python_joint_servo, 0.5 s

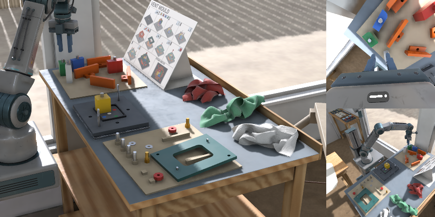R joints -41 32 24 78 -13 73 15, 374 473 985, -1 -1 -100, 77 -63 0, 30. Torso joints 427. Base. Camera -124 -1539 1674, 38 82 -43, 91 -43 0
arm.servo_j([-0.713, 0.567, 0.426, 1.363, -0.235, 1.273, 0.266])
arm.gripper.move(0.030)
torso.move(0.427)
base.move(0.000, 0.000, 0.000)

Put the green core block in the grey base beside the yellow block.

arm.servo_j([-0.790, 0.704, 0.439, 1.207, -0.291, 1.287, 0.195])
